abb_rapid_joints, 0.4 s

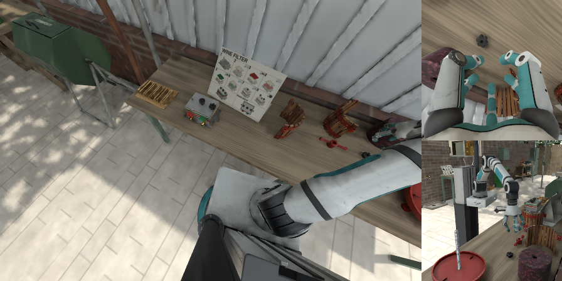R joints 48 43 71 1 58 -103, 523 -511 171, 10 -9 -99, 58 82 -2, 56, tips 0 -36 147, 35 -11 147, 21 29 147, -21 29 147, -34 -12 147. Torso joints 614. Base. Camera 1 202 779, 41 13 -90, 29 -96 0
MoveAbsJ [48.1,43.2,70.9,0.6,58.2,-103.2], vmax, fine, tool0;
g_MoveTo 55.7;
Set_thumb [0.0,-35.8,146.5];
Set_index [34.5,-11.1,146.9];
Set_middle [20.8,29.3,146.7];
Set_ring [-21.2,29.0,146.7];
Set_little [-33.8,-11.5,146.9];
Set_torso [613.7];
Set_base [0.0,0.0,0.0];

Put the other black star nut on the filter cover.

MoveAbsJ [50.4,60.6,50.0,0.1,68.2,-108.4], vmax, fine, tool0;
Set_index [34.1,-10.8,146.6];
Set_middle [20.8,29.4,146.6];
Set_ring [-20.6,28.2,146.7];
Set_little [-33.0,-10.8,146.0];
Set_base [-0.1,0.1,0.0];
